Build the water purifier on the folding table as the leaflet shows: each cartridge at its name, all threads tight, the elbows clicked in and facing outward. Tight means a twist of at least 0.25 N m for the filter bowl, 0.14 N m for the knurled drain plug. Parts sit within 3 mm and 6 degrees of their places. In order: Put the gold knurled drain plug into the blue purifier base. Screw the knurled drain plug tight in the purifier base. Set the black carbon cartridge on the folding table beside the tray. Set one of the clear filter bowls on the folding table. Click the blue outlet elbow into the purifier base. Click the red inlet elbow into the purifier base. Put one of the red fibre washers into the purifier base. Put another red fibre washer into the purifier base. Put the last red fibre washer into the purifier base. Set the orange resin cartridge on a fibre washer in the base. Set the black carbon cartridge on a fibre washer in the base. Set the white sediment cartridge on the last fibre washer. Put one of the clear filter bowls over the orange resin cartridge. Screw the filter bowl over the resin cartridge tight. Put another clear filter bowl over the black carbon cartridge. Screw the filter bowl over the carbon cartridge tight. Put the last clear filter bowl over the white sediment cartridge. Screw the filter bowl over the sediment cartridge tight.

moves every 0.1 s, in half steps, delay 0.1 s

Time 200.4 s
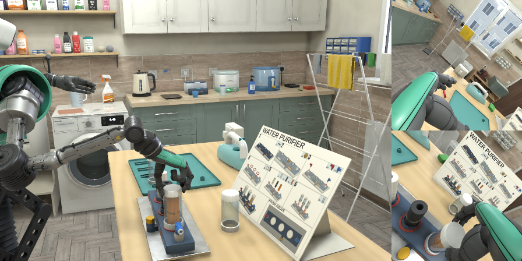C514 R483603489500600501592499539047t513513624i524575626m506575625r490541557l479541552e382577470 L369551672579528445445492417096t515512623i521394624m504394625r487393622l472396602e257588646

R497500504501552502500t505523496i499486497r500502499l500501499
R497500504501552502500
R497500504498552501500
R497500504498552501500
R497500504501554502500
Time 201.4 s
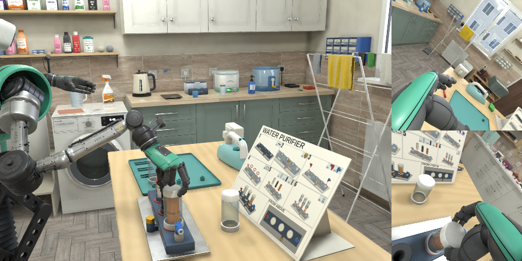C514 R483603488501600500585499447047t515513624i524575626m506575625r490543556l478542551e385582474 L369551672579528445445492417096t515512623i521394624m504394625r487393622l472396602e257588647

R497498504501554502500e540488508
R499498503499554503500
R499498503499554503500t507523496i497486497m499486496r499501500
R498496501501552502500t510523497
R498498501500490500500t513523496
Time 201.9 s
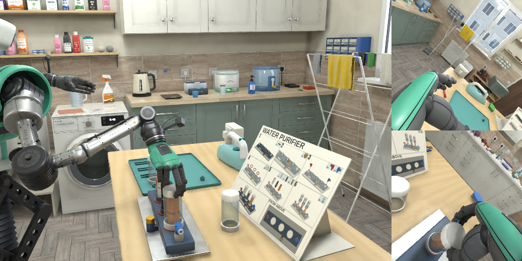C514 R483603488501600500551499414047t509513624i525574626m507576625r490543556l478542551e395580477 L369551672579528445445492417096t515512623i521394624m504394625r487393622l472396602e257588647

Rt516524496m499485495
hold
hold
hold
Rt507517498i499491498m499491497
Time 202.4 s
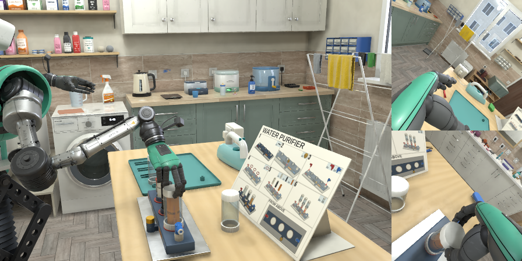C514 R483603488501600500556500417047t513512624i524575626m507574625r490543556l478542551e394580476 L369551672579528445445492417096t515512623i521394624m504394625r487393622l472396602e257588647

R499496503t502505500i500497500m500497500
Rt500499500i500501500m500501500
R502496504t500499500
Rt501498500i499502500m500501500
Rt501498500i500502500m500502500
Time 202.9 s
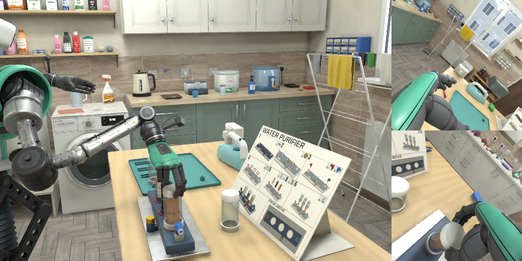C514 R483603488501600500555500417052t513510624i524577626m506577626r490543556l478542551e394580477 L369551672579528445445492417096t515512623i521394624m504394625r487393622l472396602e257588647

Rt501495500i500508500m500507500r500499502l500499501
Rt501494500i500510500m500512499r500498503l500498504
Rt501497500m500508500r500498506l501497504
Rt501500500m500503500r500500504l501499505
R499498498r500500504
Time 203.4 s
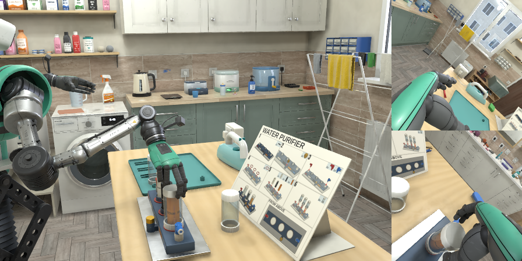C514 R483603488501600500555499416068t514505624i524587626m506588625r490541561l478539555e394580477 L369551672579528445445492417096t515512623i521394624m504394625r487393622l472396602e257588647

R497490499l501500503
R500478500r500500502l500500502e506490494
R508460502503500496500r500500502l500500502e514486497
R520454508505500493500
R545468517511500483500r500499501
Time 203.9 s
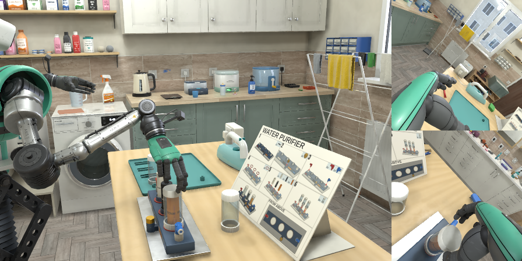C514 R484597489503600501555500416067t515506624i524588626m506588625r490541565l478539559e396579476 L369551672579528445445492417096t515512623i521394624m504394625r487393622l472396602e257588647

R566492522516502475500
R578504527520502469500r500499501
R579510526522502468500
R578516527521502466500e512512518
R578518527521502466500
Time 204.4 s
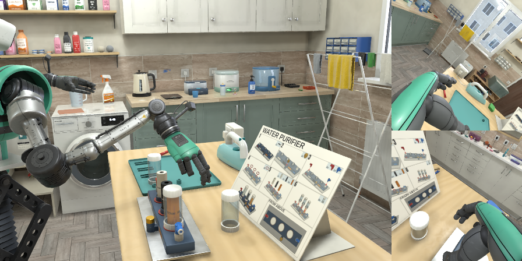C514 R503596495525595516554500416067t515506624i524588626m506588625r490540566l478539559e402580481 L369551672579528445445492417096t515512623i521394624m504394625r487393622l472396602e257588647

R578522527521502466500
R575526526520502469500
R566530522517502473500
R551530518513500477500
R528528510509500486500
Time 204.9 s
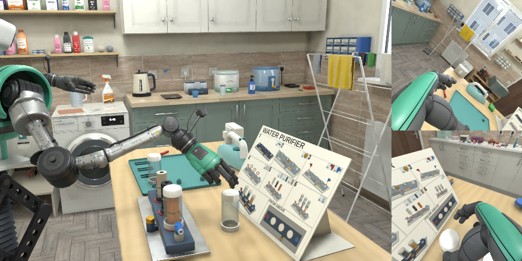C514 R523602502548582530553500415067t515506624i524588626m506588625r490540566l478539559e405583487 L369551672579528445445492417096t515512623i521394624m504394625r487393622l472396602e257588647

R509524504
hold
hold
R500500500
hold
R500502500
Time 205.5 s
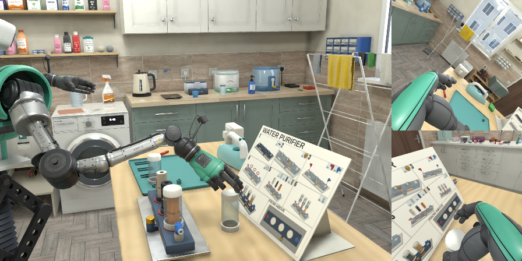C514 R525606503552579533553501415067t515506624i524588626m506588625r490540566l478539559e405586489 L369551672579528445445492417096t515512623i521394624m504394625r487393622l472396602e257588647

R498508496
R497518495e494502497
R497532495e492504498
R498540496t500504500i500498500m500497500e491508500
R499536498t500505500i500497500m500495500e493508504
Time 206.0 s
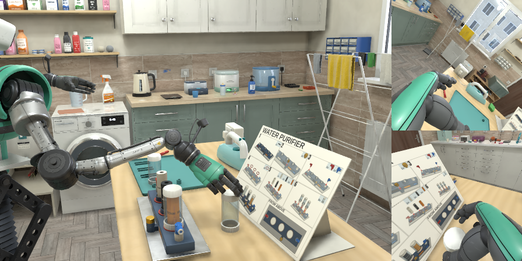C514 R525610502552579533553501415067t515506624i524588626m506588625r490540566l478539559e404586489 L369551672579528445445492417096t515512623i521394624m504394625r487393622l472396602e257588647

R500524500t500505500i500497500m500495500
R500510500t500505500i500497500m500495500
R500506500t500504500i500497500m500495500
Rt500504500i500496500m500495500
Rt500499500i500496500m500495500
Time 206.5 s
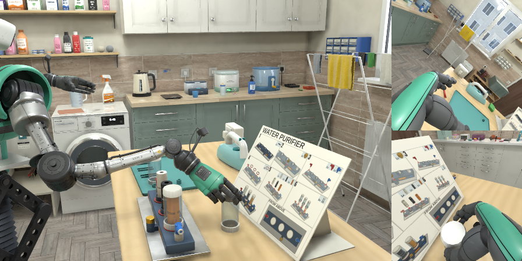C514 R524616502552579533553501415054t515512624i524583626m506580626r490540566l478539559e403587490 L369551672579528445445492417096t515512623i521394624m504394625r487393622l472396602e257588647

Ri500496500m500500499
Ri500495500
Ri500495500
Rt500501500i500499499
Rt501509499i500497499m500497500r500500499l501500499
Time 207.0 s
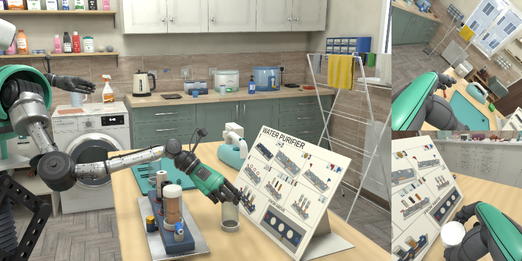C514 R525616502552579533553501415052t515511624i524577626m506579625r490540566l478539559e404587490 L369551672579528445445492417096t515512623i521394624m504394625r487393622l472396602e257588647

Rt501517498i499493499m500493499r500500497l501500497
Rt501521497i499489498m500491498
R500496500m500491498r500500497l501500497
R498488501t501521497i499488498m500489498r500500497
R496474500l500500498
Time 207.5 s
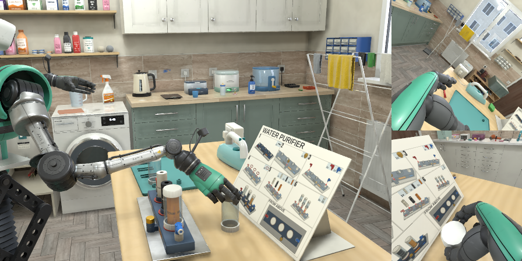C514 R525616502552579533553501415048t515514624i524577625m506578625r490540563l479539556e404587490 L369551672579528445445492417096t515512623i521394624m504394625r487393622l472396602e257588647

R486454503499496498500t502521497m499490498r500500497l500500498
R471438504499490498500
R450428508500484500500r500501497l500501498e470494469
R433424511500478500500e459496465
R425422513500476500500e455498467
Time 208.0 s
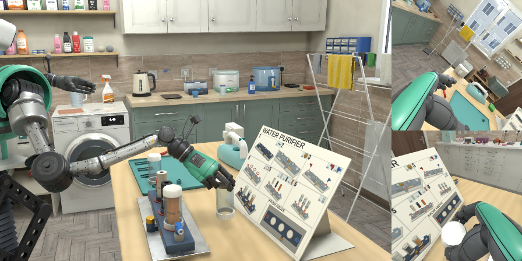C514 R519603503550579536558500418048t514514624i524576625m506577625r490540559l479540553e400587486 L369551672579528445445492417096t515512623i521394624m504394625r487393622l472396602e257588647

R423422514500474500500r500501498l500501499
R422424514499474503500
R422426514499474503500
R419428514500472500500r500502499l500501499e466496482
R417430515500472500500e466496484
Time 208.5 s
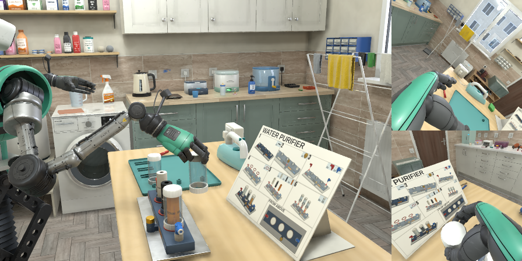C514 R499583507541579545574500433048t514514624i524576625m506577625r490541556l478541552e389587479 L369551672579528445445492417096t515512623i521394624m504394625r487393622l472396602e257588647

R417432515500472500500e473496487
R422444514501472502500
R440486511501478502500
R465530507501488502500
R486544503
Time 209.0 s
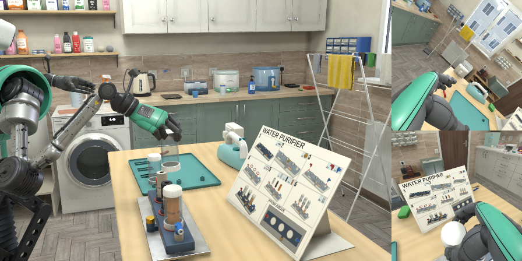C514 R479570511530579553587500451048t514514624i524576625m506577625r490543556l478542551e381587477 L369551672579528445445492417096t515512623i521394624m504394625r487393622l472396602e257588647

R496532500
R499516498500498500500
hold
R500500500
hold
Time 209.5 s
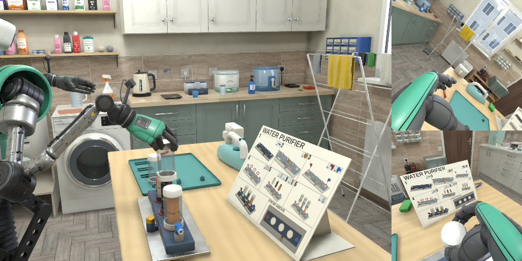C514 R477577512528579554588500453048t514514624i524576625m506577625r490543556l478542551e376590479 L369551672579528445445492417096t515512623i521394624m504394625r487393622l472396602e257588647

hold
R500498500
hold
R500496500
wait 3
R501510497502500499500
R502522495
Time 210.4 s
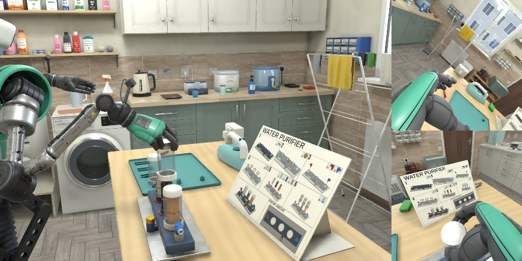C514 R477577512528579554588500453048t514514624i524576625m506577625r490543556l478542551e376590478 L369551672579528445445492417096t515512623i521394624m504394625r487393622l472396602e257588647

R500542496
R499558498
R500568500e462516513
R500568500e464514513
R499562498e469514514
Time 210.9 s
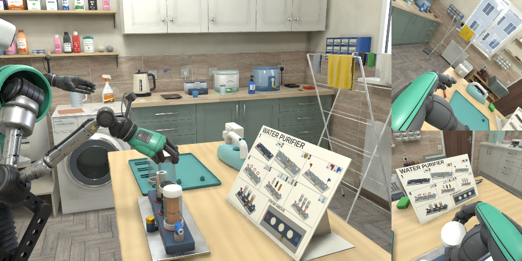C514 R477588511529579555588500453048t514514624i524576625m506577625r490543556l478542551e369594481 L369551672579528445445492417096t515512623i521394624m504394625r487393622l472396602e257588647

R499554498e475514513
R500540500e482508509
R500530500
R500518500
R499518498
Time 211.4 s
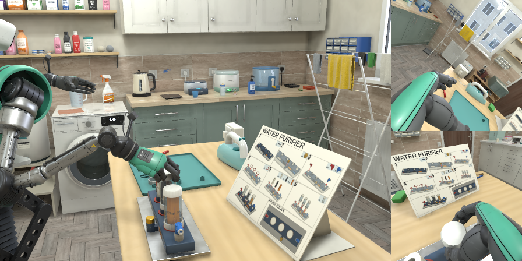C514 R477601511529579555588500453048t515514624i524576625m506577625r490543556l478542551e364596484 L369551672579528445445492417096t515512623i521394624m504394625r487393622l472396602e257588647

R499518498
hold
hold
Rt498521496m501490497
Rt498517498i499492499m501494498
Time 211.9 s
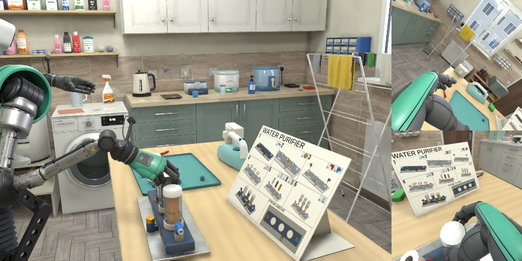C514 R477603511529579555588500453048t517513624i524576625m505576625r490543556l478542551e363597485 L369551672579528445445492417096t515512623i521394624m504394625r487393622l472396602e257588647

R503500501t499506500i500497500m500498500
R503498501t500499500i500501500m499500500
Rt500499500i500501500m499501500
R501496502t500499500i500502500m500502500
R501496502495500503500t500499500i500503500m500503500
R501496502488502507500t500496500i500507500m500507500r500499501l500499501
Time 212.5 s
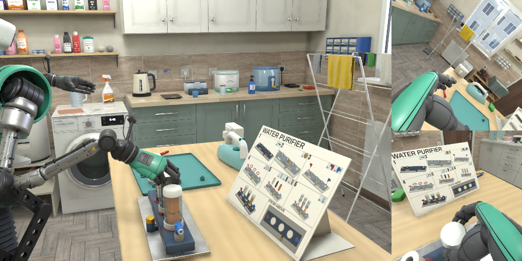C514 R477603511528579555588500453053t517510625i524578625m505578625r490543556l478542551e363597485 L369551672579528445445492417096t515512623i521394624m504394625r487393622l472396602e257588647

R501496506479500511500t499495500i500507500m501507500r500499502l500500503
R502494508472500515500t499498500r500498506l500499504
R504494507466500518500t499501500r500499504l501498506
R503494505465500519500m500501501r500499507
R503494505465500519500i500501500l500500502
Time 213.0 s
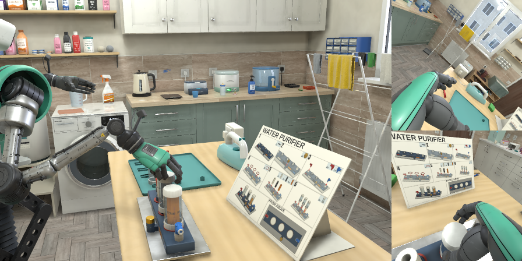C514 R477602511518592535588500453063t516507625i524585625m506585625r490541561l478540557e371592480 L369551672579528445445492417096t515512623i521394624m504394625r487393622l472396602e257588647

R502494508465500519500r500499503l500500502
R502496508465500519500r500500501
R504496507466500516500l501499502
R503496505474500511500
R500498504484492508500e525474491
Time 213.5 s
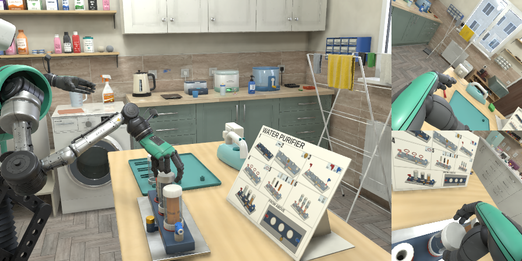C514 R477602512503600505588500453063t516508625i524586625m506586626r490540566l479539560e387583475 L369551672579528445445492417096t515512623i521394624m504394625r487393622l472396602e257588647

R499500503491456505500
R499500503496416502500
R498500501500396500500
R498498501501392497500
R500498500501392497500
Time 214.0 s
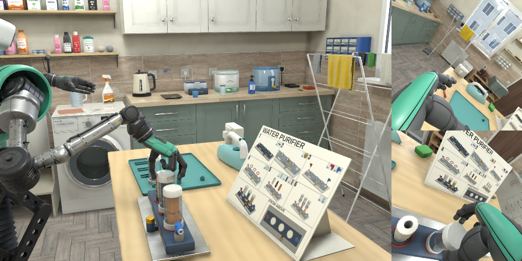C514 R477602512499600499600501510063t516508625i524586625m506586626r491540566l479539560e384579472 L369551672579528445445492417096t515512623i521394624m504394625r487393622l472396602e257588647

R500498500501392497500
R500498500502392499500
R500498500502392499500
R499496498504392498500
R500496500502392499500
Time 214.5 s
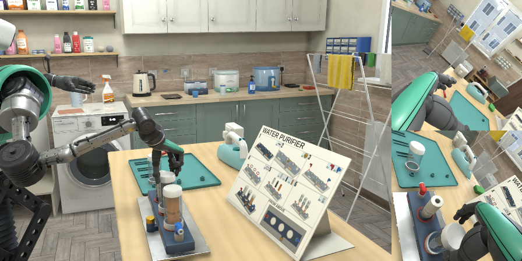C514 R477602512500600498548501588063t516508625i524586625m506586626r491540566l479539560e389575470 L369551672579528445445492417096t515512623i521394624m504394625r487393622l472396602e257588647

R500498500502392499500
R500498500500392500500e584446526
R499498498500392500500
R499498498500392500500t499502500i500497500m500497500
R501498497500392500500t499504500i500494500m500495500
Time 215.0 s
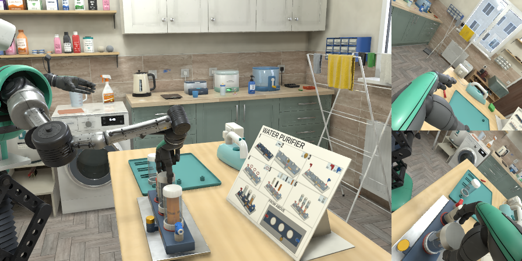C514 R476602512501600500454500589063t516508625i524586625m506585626r491540566l479539560e409563476 L369551672579528445445492417096t515512623i521394624m504394625r487393622l472396602e257588647

R501498497498400501500t500504500m500495500e560438541
R499498498498438501500t500504500i500495500m500495500
R498500501498480501500t500504500i500495500m500494500
R500500500500510500500t500499500i500495500m500494500
R500500500500528500500i500495500m500494500
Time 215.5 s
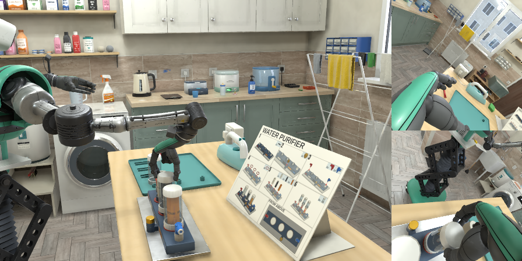C514 R476601512500600500414500551051t515511625i524578625m506577626r491540566l479539560e421553484 L369551672579528445445492417096t515512623i521394624m504394625r487393622l472396602e257588647

R500500500500560500500t500504500i499499500m500498499l500500499
R501500502500590500500t501510499i499498499m500497498r500500498l500500498e445552464
R501500502502604499500t501515498i499496499m500495498r500500497l500500497
R500500500502606499500l501500497e422556460
R499500503503608501500t502515499i499493500m500494499r499500497
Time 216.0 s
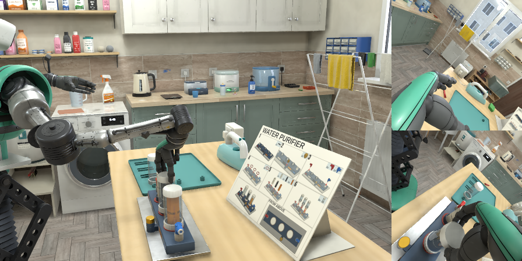C514 R477602512500600500465500594049t515512624i524576625m506576625r491540563l479539557e411562477 L369551672579528445445492417096t515512623i521394624m504394625r487393622l472396602e257588647

R499500503501608502500m500493499r499500497l501501498
R499500503500608500500l500500498e417540476
R499500503502608499500r500501497l500500498
R499502503502606499500
R499502503502606499500m500494498r500501497l500501498
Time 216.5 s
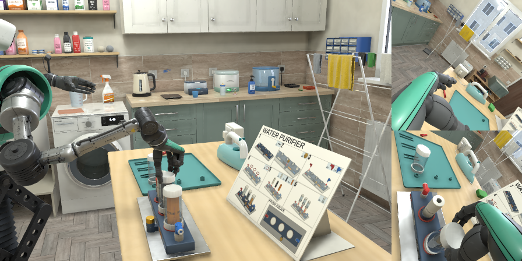C514 R477602512500600500558500581048t513512625i524575626m506575626r490541559l479539554e390574470 L369551672579528445445492417096t515512623i521394624m504394625r487393622l472396602e257588647

R499502503500606500500
R499502503500608500500
R500502504500608500500t505514499r500501499l500501499
R499502503500606500500
R499502503500606500500e551502518
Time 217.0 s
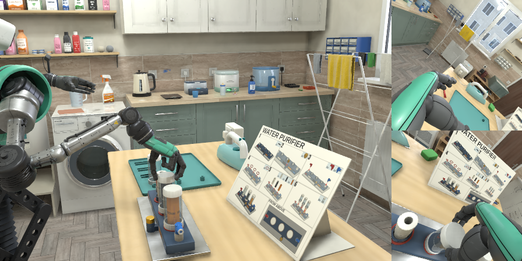C514 R477602512500600500600500508048t513513625i524576626m506576625r490542557l478541552e382577470 L369551672579528445445492417096t515512623i521394624m504394625r487393622l472396602e257588647

R499500503499608503500
R501500502499608503500
R501500502498602501500t504510499i499495499m500494499r500501499e582492540
R501498502498570501500t501504500i500498500m500498500
R501498502498536501500t500499500i500501500m500501500r500499500
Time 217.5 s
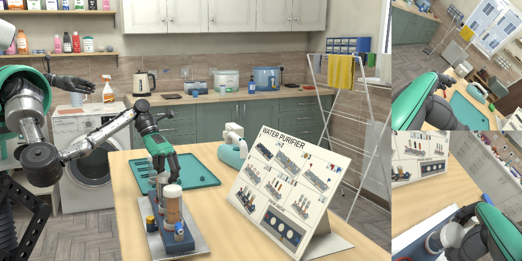C514 R477602511500600501565500424048t514513625i523576626m505576625r490542556l478541552e399578477 L369551672579528445445492417096t515512623i521394624m504394625r487393622l472396602e257588647

Rt500499500i500501500m500501500r500499501
Rt501498500i500502500m500502500
Rt501498500i500502500m500502500
Rt501495500i500507500m500507500r500500501l500499501
Rt501496500i500507500m501507500r500499504l500499504
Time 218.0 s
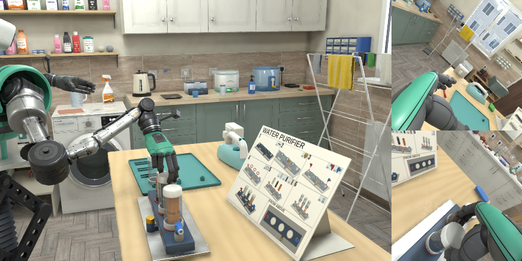C514 R477602512500600500552500414055t514510625i524580626m505580626r490542557l478541552e402577480 L369551672579528445445492417096t515512623i521394624m504394625r487393622l472396602e257588647

Rt501498500l500499503
R500502500l501498503
Rr500498503l501498503
Rr500498503
Rr500499503
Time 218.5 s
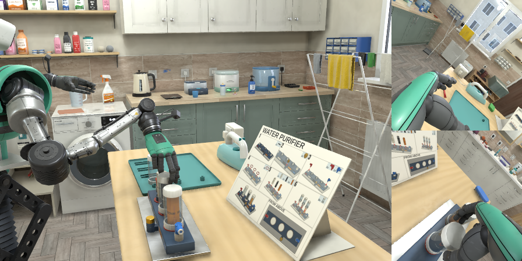C514 R477602512500600500552500414064t515507625i524586626m506586626r490540562l479538557e403577480 L369551672579528445445492417096t515512623i521394624m504394625r487393622l472396602e257588647

Rl500500501
hold
R498500501500476500500r500501501l500501501
R498500501500434500500r500501501e449500468
R496500502500400500500r500501501l500501501
R496498502499388498500
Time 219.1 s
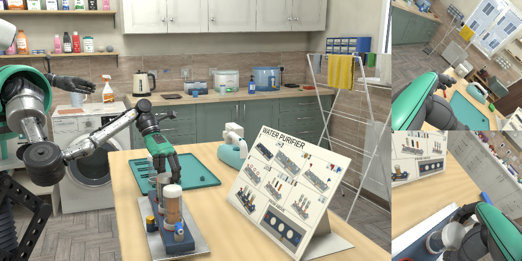C514 R477602512499600500568501427064t515507625i524586626m506586626r490540565l478539559e398577477 L369551672579528445445492417096t515512623i521394624m504394625r487393622l472396602e257588647

R496500502499386498500t500501500e424496468
R499500503499388498500
R501500502501388497500
R500500500501388497500
R499498498502388499500e513494500
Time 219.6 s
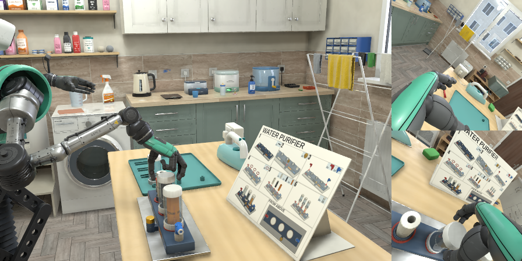C514 R477602512499600499598501519063t515508625i524586626m506586626r490540566l478539559e382576469 L369551672579528445445492417096t515512623i521394624m504394625r487393622l472396602e257588647

R500496500502386499500e540506515
R500496500502386499500
R500498500502386499500
R500500500502386499500
R500498500500386500500e588448521
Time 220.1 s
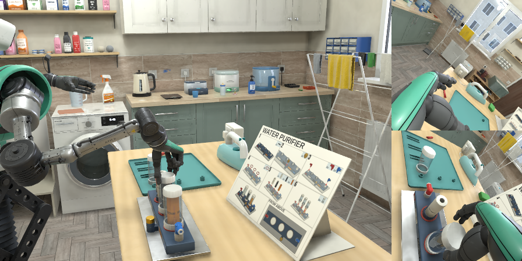C514 R476602512500600499536501593063t515508625i524586626m506586626r490540566l478539559e392574471 L369551672579528445445492417096t515512623i521394624m504394625r487393622l472396602e257588647

R500498500500388500500
R499498498498388501500e586432534
R499498498498388501500t500504500i500497500m500495500
R499498498498386501500
R501498497498412501500t500504500i500497500m500495500
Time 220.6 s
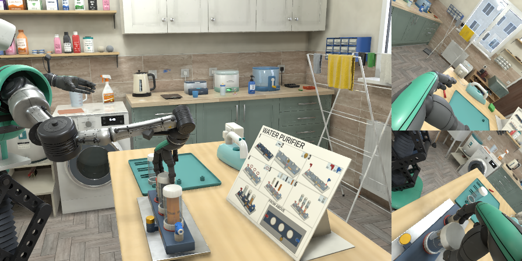C514 R476602512501600500439500579061t515509625i524585626m506585626r490540566l478539559e414559479 L369551672579528445445492417096t515512623i521394624m504394625r487393622l472396602e257588647

R500496500498458501500t500499500i500496500m500494500
R500498500498498501500i500496500m500494500
R499500498500518500500i500495500m500494500
R499500498500544500500i500495500m500494500e481516481
R500500500500576500500i500494500m500499500
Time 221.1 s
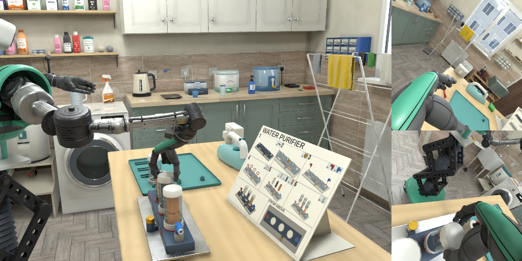C514 R476602512500600501417500555054t515509625i524579626m506577626r490540566l478539559e420554483 L369551672579528445445492417096t515512623i521394624m504394625r487393622l472396602e257588647

R501500502501598502500i500494500m500500499
R501500502503606501500t500501500i500498500m500497499
R501500502502608499500t500506500i499497499m500494499l501500499e419554462
R500500500500608500500t501511499i499495498m500492498r500500497l501500497
R502500499501608502500t501514499i499493499m500492498
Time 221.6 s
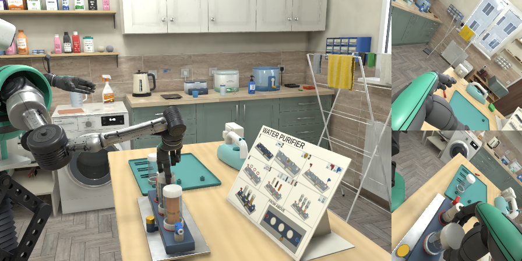C514 R476602512500600500484500599050t514509625i524574626m506575626r490540566l479539559e404566474 L369551672579528445445492417096t515512623i521394624m504394625r487393622l472396602e257588647

R500502500503608501500r500500497l501500497
R500500500502608499500t502512499r500500497
R500500500500606500500i499494499l500500498e438538499
R499502498500606500500r500500497l500500498
R497502499500608500500
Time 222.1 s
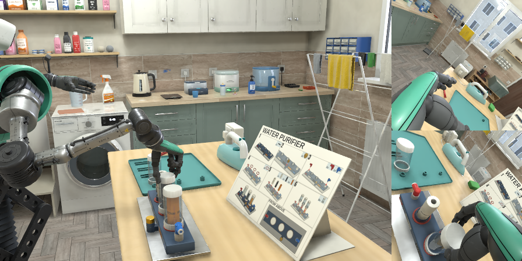C514 R477602512500600500566500575048t514511624i524574626m506575626r491540561l479539555e385576470 L369551672579528445445492417096t515512623i521394624m504394625r487393622l472396602e257588647

R497500499500608500500t503511499r499501497l500501498
R497502499501606502500
R497500499501606502500
R496500500499608503500i499492498m499490497r500501499l500501499e561498522
R496500500499608503500
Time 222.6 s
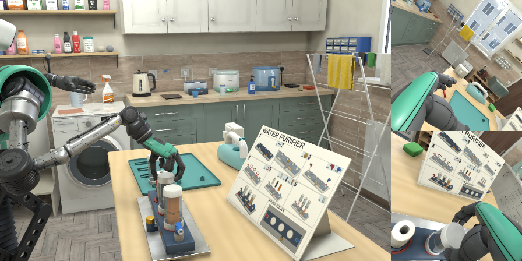C514 R477602512500600501598500480048t515512624i524575626m506576626r490541558l479540552e385581473 L369551672579528445445492417096t515512623i521394624m504394625r487393622l472396602e257588647

R497500499497608504500e585490536
R496498500497588504500t500505500i499496500m500495499
R496498502496552502500t499500500i500501500m501501500e548484518
R496498502499522503500i500501500m501501500
Rt500499500i500502500m500501500
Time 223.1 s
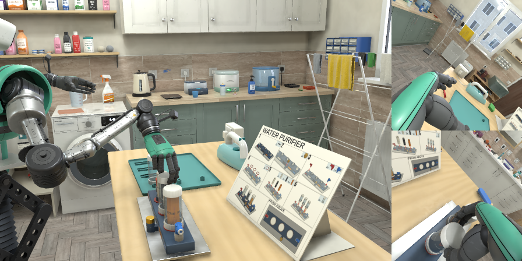C514 R477602511501600500554500416050t515511624i524576626m506576626r490541557l478541552e401579480 L369551672579528445445492417096t515512623i521394624m504394625r487393622l472396602e257588647

R497498499499502503500t501498500i500502500m500501500
Rt501497500i500502500m500502500
Rt500494500i499509500m500509500r500500503l500499502
Rt500497500i499507500m500508500r500499504l501497503
R500500500500498500500t500499500m500505500l501498505
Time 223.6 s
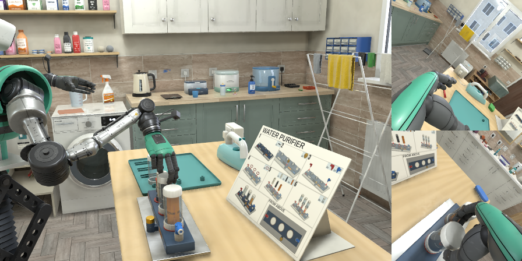C514 R477602511499600500551500414059t515508624i524582626m506582626r490541558l478541552e402578480 L369551672579528445445492417096t515512623i521394624m504394625r487393622l472396602e257588647

R501500502500468500500t500501500r500498504
R500500504500424500500e442498463
R497502504500396500500t500501500m500499500r500500502l500500502
R496500502499388498500r500500502
R498500501501386497500l500500502e426496467
